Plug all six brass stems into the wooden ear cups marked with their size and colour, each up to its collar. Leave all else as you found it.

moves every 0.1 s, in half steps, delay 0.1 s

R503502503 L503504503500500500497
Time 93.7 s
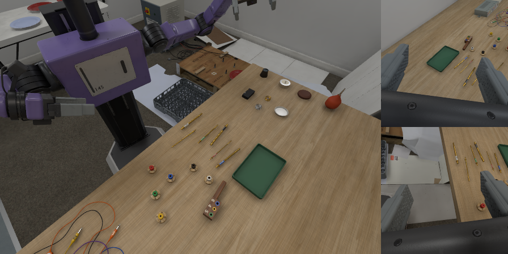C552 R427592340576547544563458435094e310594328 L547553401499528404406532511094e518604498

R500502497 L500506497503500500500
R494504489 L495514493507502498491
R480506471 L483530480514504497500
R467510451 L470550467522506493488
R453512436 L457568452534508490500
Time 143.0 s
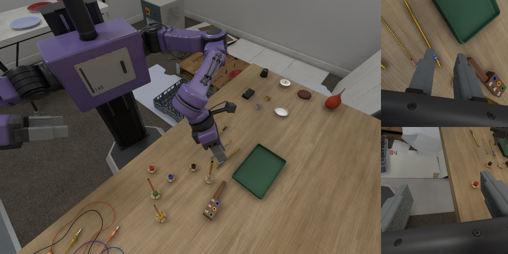C552 R414595325576547544563458435094e306603333 L525628320545586474504470405029e525587418

L522514517501470544500
L522514517502470545500
L522512517501472547500
L522512517501472547500
L521512516501472544500
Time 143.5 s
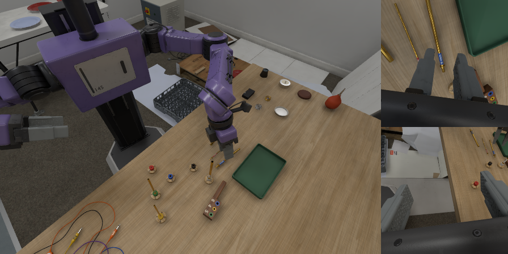C552 R414595325576547544563458435094e306603333 L529630324521596482531476408029e525591419

L522512515501472544500
L521512516501472544500
L522510515501472544500
L519508515502474542500
L516506512502476537500
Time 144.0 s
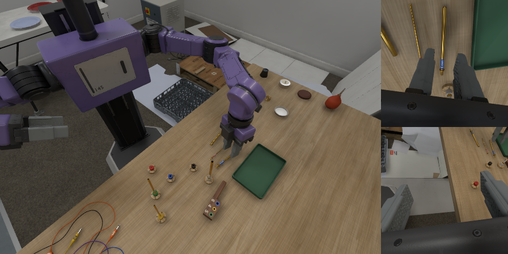C552 R414595324576547544563458435094e306603333 L532631326495599484553489416029e526594419

L513506509501482528500
L509506505501488520500
hold
L503502503500496506500
hold
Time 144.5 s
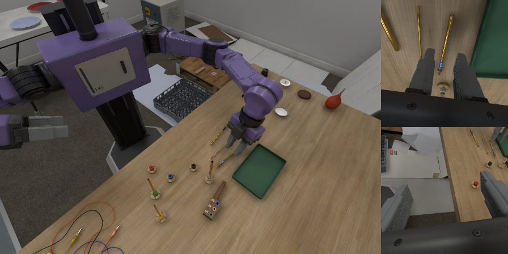C552 R414595325576547544563458435094e306603333 L534632328480597484563500422029e526596418

hold
hold
L503512500
L503520500
L501532501
L501540501
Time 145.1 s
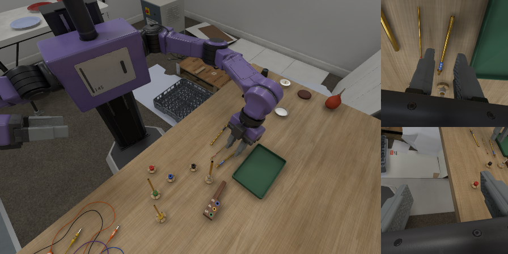C552 R414595325576547544563458435094e306603333 L535633328480597484563500423029e526596418

L501542501
L501538501
L501528501
L501520501
L501512501
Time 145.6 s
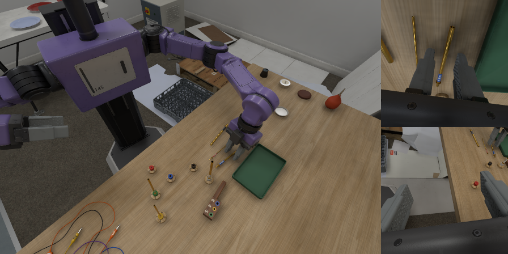C552 R414595325576547544563458435094e306603333 L535639328480597484563500423029e526600419

hold
hold
L501504501500502500471
hold
hold
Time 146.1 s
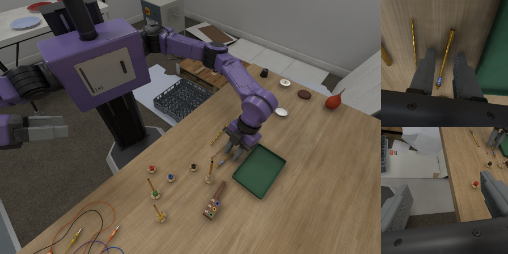C552 R414595325576547544563458435094e306603333 L534640328480597484563500422014e526600419

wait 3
L501498501
L500490500
L497478500497502497500
L492466500498506493500
L482460502495512485500
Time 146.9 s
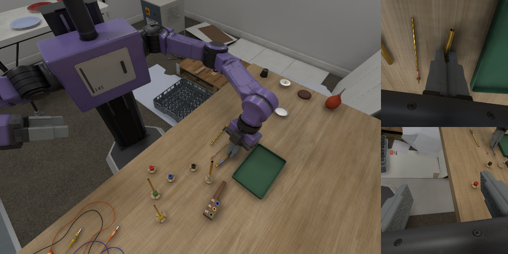C552 R414595324576547544563458435094e306603333 L534639328480597484562500422005e526599419

L473460503496518478500
L463464502494522471500
L456470501493526466500
L453472501493530464500
L452474499491532462500
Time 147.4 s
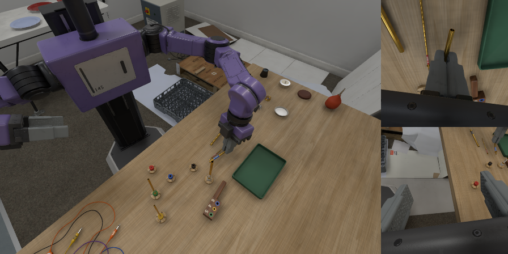C552 R414595325576547544563458435094e306603333 L529631328493598482552488416005e527595422

L452474499493532461500e492476488
L452472499493530461500e491478483
L452472499493530461500e489476482
L450472498491530462500e488470481
L450472498491530462500
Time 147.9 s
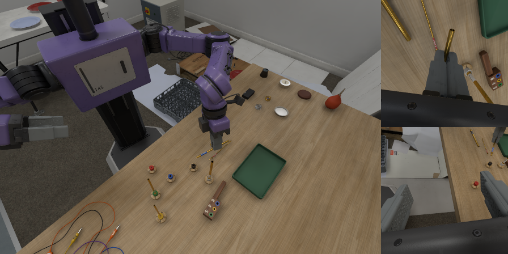C552 R414595324576547544563458435094e306602333 L519625327515596476528473408005e528592424

L450472498491532462500
L450470498493532461500
L449470497493532461500
L450472495493530461500
L451476491490530461500
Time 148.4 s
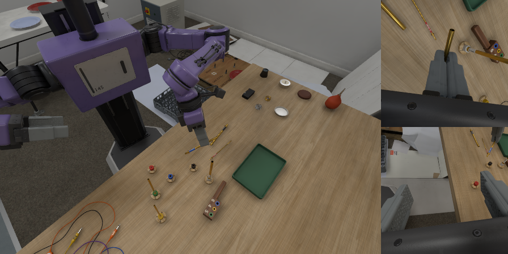C552 R414595325576547544563458435094e306603333 L509619327533588465500463407005e527587424

L453482487490530461500
L454488480491532462500
L455492475493532461500
L455496470493532461500
L456498468491530459500
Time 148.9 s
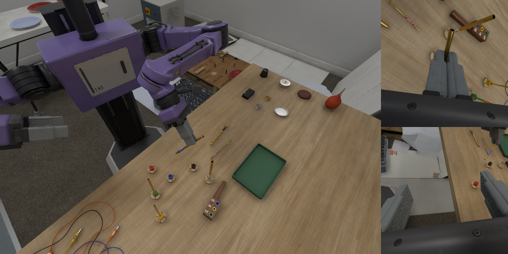C552 R414595325576547544563458435094e306603333 L499615323546574452470462412005e525582421

L456498465490530461500
L456498465490530461500
L455498467491532462500
L455498467493532461500
L453500468493532461500
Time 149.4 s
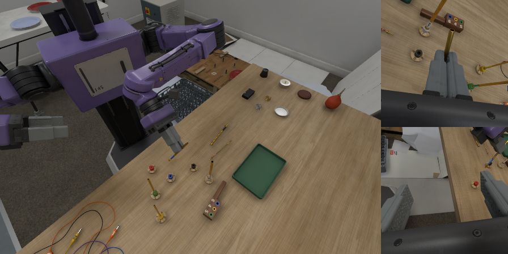C552 R414595324576547544563458435094e306603333 L490614317553557438444469423005e521578415

L452500467491532459500
L453498468490530461500
L453498468490530461500
L453498468491530462500
L455498470493530464500
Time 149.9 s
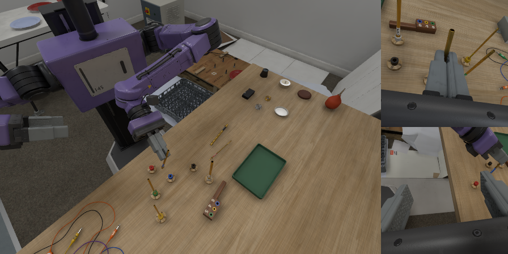C552 R414595324576547544563458435094e306603333 L480614310552539424423483439005e516575410

L459498474493526466500
L469500480493520475500
L480502487496514483500
L490502493498508490500
hold
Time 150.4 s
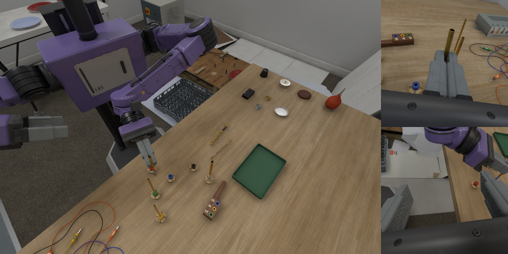C552 R414595324576547544563458435094e306603333 L472613305545525414412498453005e512574406

hold
hold
L510504504
L519506506
L537510510
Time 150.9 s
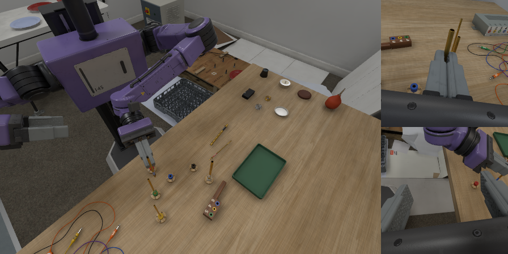C552 R414595324576547544563458435094e306603333 L472613304544524414411500455005e511574406

L549512512
L556514513
L554514514
L542514511
L526512507
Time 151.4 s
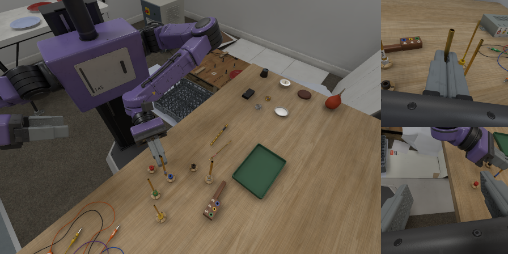C552 R415595325576547544563458435094e306603333 L481615306544524414411500455005e516576411

hold
hold
hold
hold
L506504503
L506506503
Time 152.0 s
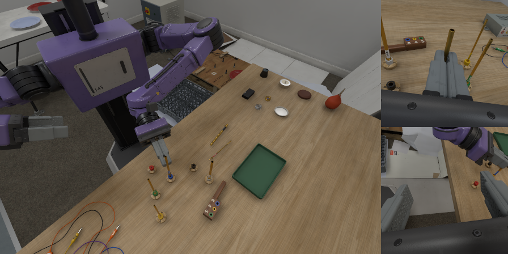C552 R414595324577547544563458435094e306603333 L483616307544524414411500455005e518577413

L506512503
L503514503
L503516503
L501514501
L501514501
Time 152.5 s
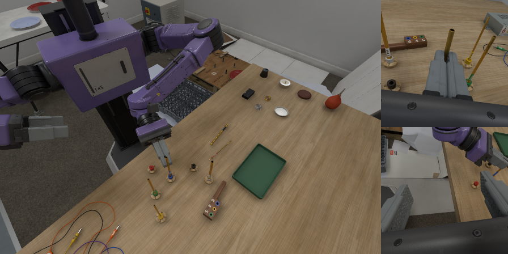C552 R414595324576547544563458435094e306603333 L483617307544524414411500455005e518577412

L501514501
hold
hold
hold
hold
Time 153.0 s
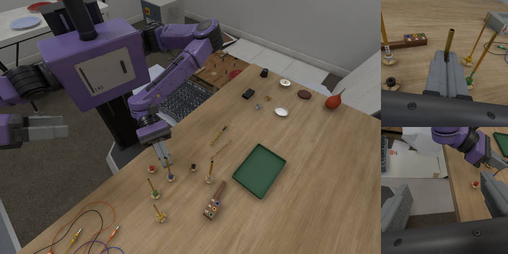C552 R414595325576547544563458435094e306603333 L483619307544523413411500454005e518578412

hold
L504512501
L504518501
L504522501
L504526501
hold
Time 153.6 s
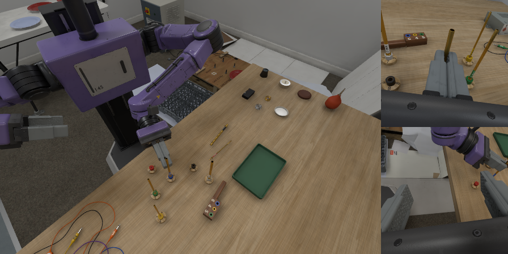C552 R414594325577547544563458435094e306603333 L483620307544522413411500455005e518578412

hold
hold
L503510500
L504502498
L503496500
L504492501
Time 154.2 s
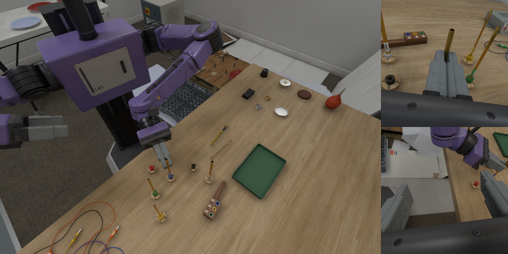C552 R414595325577547544563458435094e306603333 L483621307544523413411500454005e518579411

L503490503
L503492503
hold
hold
hold
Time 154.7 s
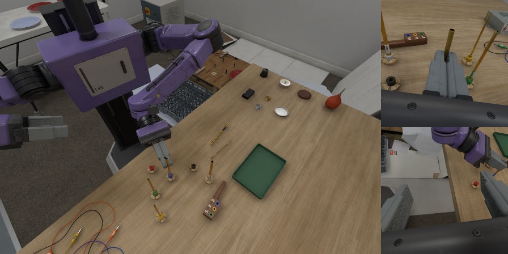C552 R414595325576547544563458435094e306603333 L483619307544524414411500454005e518578412

hold
L501508501
L503512503
L504514501
L504512501500500500518
hold
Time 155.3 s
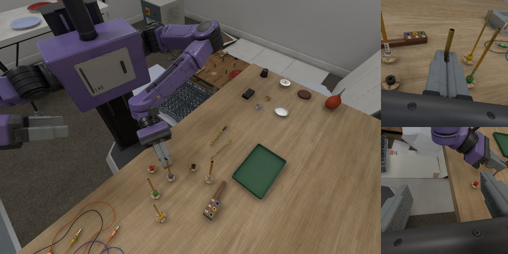C552 R414595325576547544563458435094e306603333 L483620307544524414411500454005e518578412

hold
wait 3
L499500507
L496498513
L494496524503502500500
L496496534508504500500
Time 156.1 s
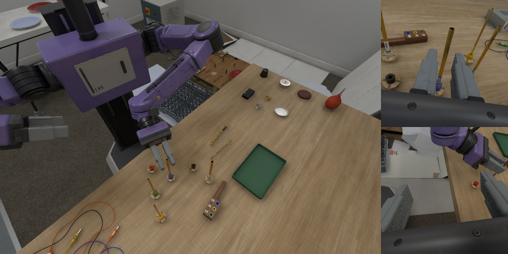C552 R414595324576547544563458435094e306603333 L483621307544524414411500454023e518578412

L503500541517510499500
L515504540527514497503
L527510538535518497500
L534514534541522497500
L541518532544524497500
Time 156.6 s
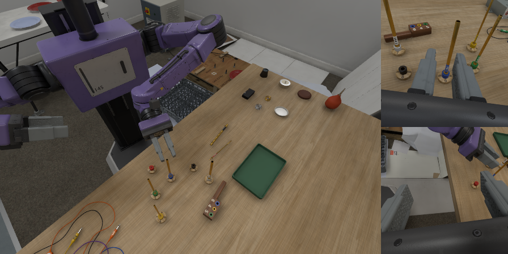C552 R414595325576547544563458435094e306603333 L483620314539534414408506461026e522576419

L541518532545526498500
L541518532547526496500
L543518533547524496504
L543518533547524496500
L545518533547524496500
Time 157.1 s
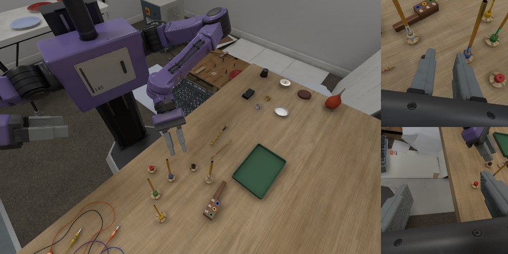C552 R414595325576547544563458435094e306603333 L491624320527558423404518480030e527575432

L544516535547526496500
L544516535548524498500
L543516536548524498500
L543516536548524498500
L544516538547526496500
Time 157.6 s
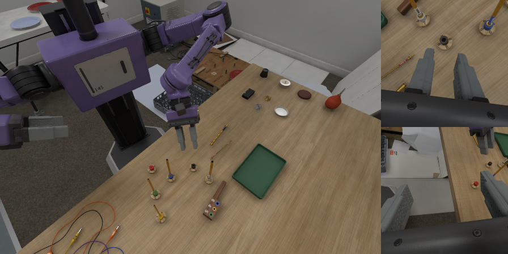C552 R414595325576547544563458435094e306603333 L499626327518579441403524502030e527572437

L546514536547526496500
L547514537547526496500
L547514537548526495500
L546514539548524495500
L546512539548524495500
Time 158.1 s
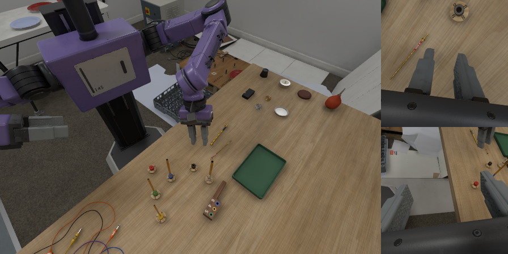C552 R414595325576547544563458435094e306603333 L508629334512593466406522526030e526570435

L546512539547524496500
L547510537547526496500
L547510537547526496500
L547508537547524496500
L546508536542522495500
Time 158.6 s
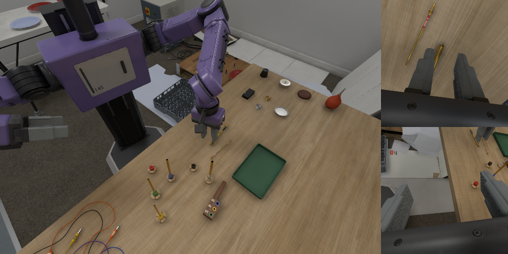C552 R414595325576547544563458435094e306603333 L516631341512599495413512548030e522566429

L541506532539520495500
L531506525530516497500
L524504519521512498500
hold
hold
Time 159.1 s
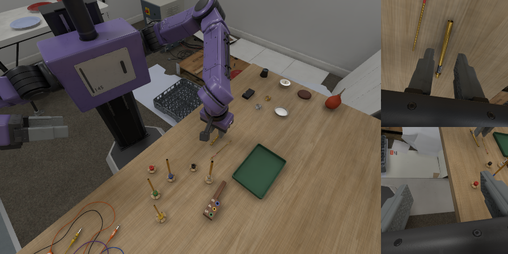C552 R414595324576547544563458435094e306603333 L523632346515597518420501560030e517564422

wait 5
L501504501
hold
hold
L501510501
L501518501503500500500
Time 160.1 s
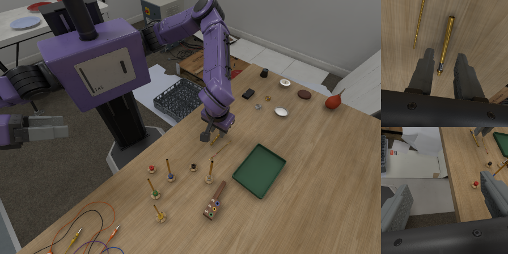C552 R414595325576547544563458435094e306603333 L524632347516597520421500561030e517564421

L501532501
L501540501
L501542501
L501536501
L501528501
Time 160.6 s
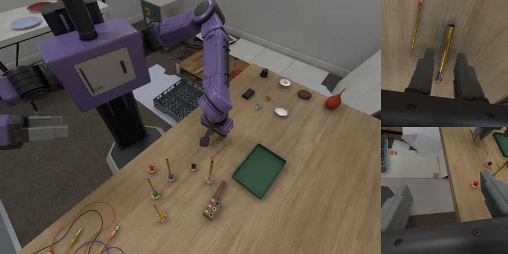C552 R414595324576547544563458435094e306603333 L524638347516596521421500561030e517566420

L501520501
hold
hold
hold
L501504501500500500470
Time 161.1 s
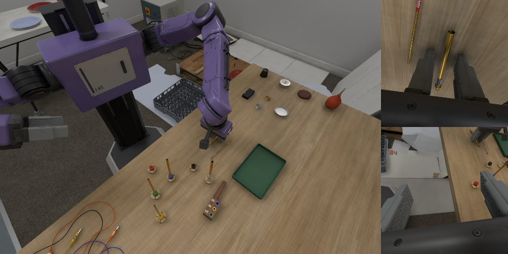C552 R414595325576547544563458435094e306603333 L524640347516596521421500561030e518568419

hold
hold
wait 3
L501498501
L501490501
L499478499496498502500
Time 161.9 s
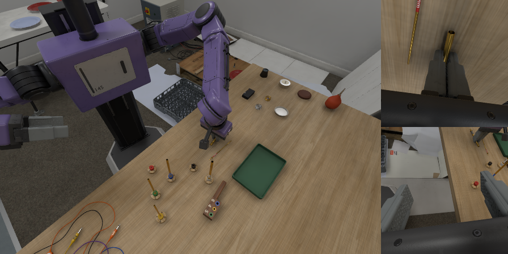C552 R414595325576547544563458435094e306603333 L524640347516596521421500561007e518568419

L496466496490496502500
L487462491482492502500
L479462484475488504500
L474468479466484507500
L470472473461480507500
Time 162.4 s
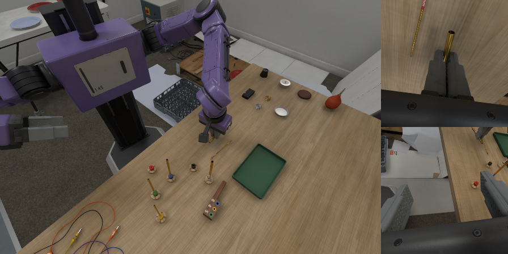C552 R414595325576547544563458435094e306603333 L521634345514598512418504557007e519566423

L467474470457480509500
L466476469454478509500
L466476469454480509500
L466476469454480509500
L467474470454480509500
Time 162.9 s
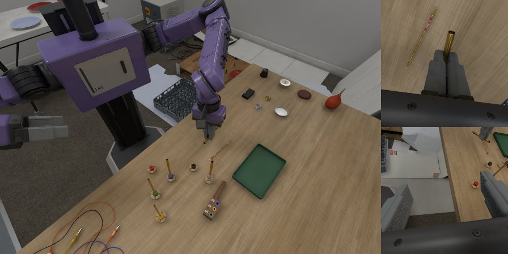C552 R414595325576547544563458435094e306603333 L515628339509598485411514543007e523567432

L467472470454478509500
L467472470454478509500
L467474470455478508500
L467476470455480508500
L467478470455480508500
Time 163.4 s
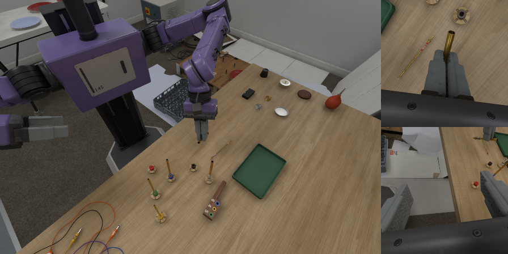C552 R414595325576547544563458435094e306603333 L508623333508590457405520524007e527570440

L469480472454480509500
L468484473454480509500
L469486475454480509500
L468488473454480509500
L470488473455480508500e502514472
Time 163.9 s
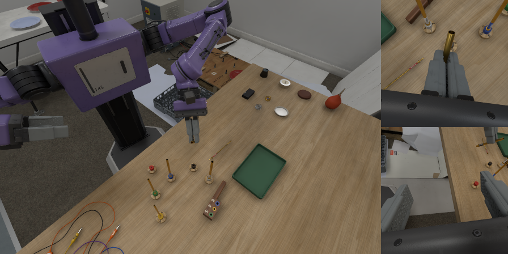C552 R414595325576547544563458435094e306603333 L501619327511573433402519504007e529573444

L470488473455480508500
L469488475455480508500
L471486476454480509500
L471486476452480508500
L472486477454480509500
